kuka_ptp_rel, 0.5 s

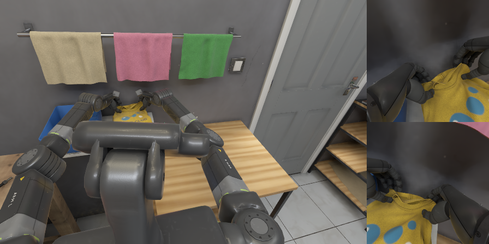R joints 89 6 -59 35 59 -42 29, 799 -44 201, 28 41 -87, 95 0 31, 16, tips 15 34 124, 21 66 125, 4 64 125, -12 61 122, -28 62 109. L joints 90 11 -65 38 65 -40 30, 798 65 202, 28 -41 -87, -95 0 -31, 21, tips 15 -30 124, 21 -66 125, 4 -66 125, -12 -62 121, -28 -64 109. Torso joints 235. Base. Camera -87 -13 731, 78 -24 -58, -25 -97 6

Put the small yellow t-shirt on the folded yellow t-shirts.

R: PTP_REL {A1 -0.52, A2 1.39, A3 -0.38, A4 3.21, A5 -2.01, A6 1.16, A7 2.22}
R: GRIP(17.8)
R: SET_index({index_x 0.0, index_y 1.6, index_z 0.3})
L: PTP_REL {A1 -0.10, A2 1.08, A3 -0.23, A4 2.29, A5 -1.59, A6 0.84, A7 1.58}
L: GRIP(21.8)
